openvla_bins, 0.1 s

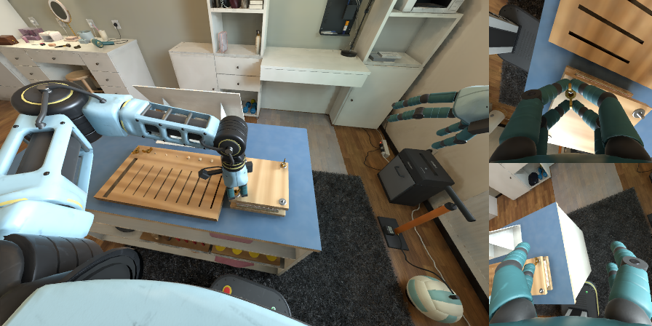R 417 -90 388, -11 9 99, 87 48 5, 112, tips 19 -66 131, 19 66 131, -19 66 131, -19 -66 131. L -27 87 513, 0 65 76, -22 -74 63, 0, tips 18 6 130, 19 -7 131, -19 -5 130, -19 8 130. Base. Head 17 50. Camera 1330, 0 -65 -76

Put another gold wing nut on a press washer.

128 128 128 128 128 128 255 128 128 128 128 128 128 128 128 128 128 128 128 127 127 129 128 137 139 1 128 128 128 128 128 128 128 128 128 128 128 128 128 128 128 128 128
